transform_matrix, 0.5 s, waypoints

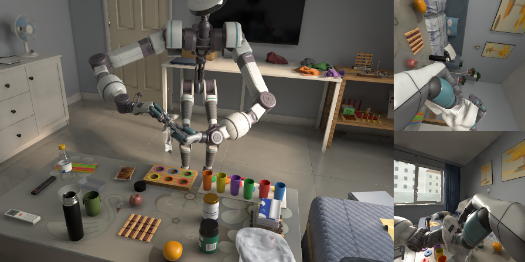R 696 -228 377, 12 79 -60, 73 33 60, 17, tips 22 32 153, 23 84 154, 9 54 93. L 727 -192 357, -20 -81 56, -83 44 34, 0, tips 14 -52 153, 26 -63 155, 9 -56 79. Camera 2145 -167 967, -91 7 -41, 6 100 3
right matrix: -0.672 0.730 0.124 0.696 0.509 0.333 0.794 -0.228 0.539 0.596 -0.595 0.377; gripper: 0.017; thumb: 0.022 0.032 0.153; index: 0.023 0.084 0.154; middle: 0.009 0.054 0.093
left matrix: 0.518 -0.831 -0.202 0.727 0.395 0.442 -0.806 -0.192 0.759 0.338 0.557 0.357; gripper: 0.000; thumb: 0.014 -0.052 0.153; index: 0.026 -0.063 0.155; middle: 0.009 -0.056 0.079

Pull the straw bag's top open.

right matrix: -0.671 0.731 0.125 0.701 0.510 0.333 0.793 -0.223 0.538 0.596 -0.596 0.379; gripper: 0.015; thumb: 0.022 0.035 0.153; index: 0.023 0.083 0.154; middle: 0.008 0.054 0.093
left matrix: 0.519 -0.830 -0.202 0.727 0.394 0.442 -0.806 -0.192 0.758 0.339 0.557 0.357; thumb: 0.025 -0.086 0.137; index: 0.032 -0.030 0.138
